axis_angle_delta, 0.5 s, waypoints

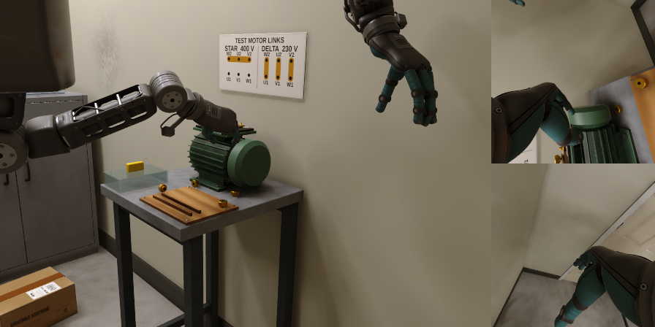R 629 -67 277, 3 3 -100, -7 -100 -3, 96, tips 15 -12 123, 21 106 124, 4 106 125, -13 107 122. L 470 357 154, 42 65 -64, -84 54 -1, 23, tips 15 -20 124, 15 -73 126, 6 -44 74, -10 -40 66. Base. Camera 31 -580 370, 46 85 -26, 88 -47 2

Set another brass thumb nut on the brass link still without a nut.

right position: 0.0 0.0 0.0; rotation: -0.73 -0.69 -0.03 0.1
left position: -4.6 -7.9 -10.6; rotation: 0.01 0.05 -1.00 12.7; gripper: 2.3; thumb: 0.0 0.0 0.0; index: 0.0 0.0 0.0; middle: 0.0 0.0 0.0; ring: 0.0 0.0 0.0
base: 0.0 0.0 0.0
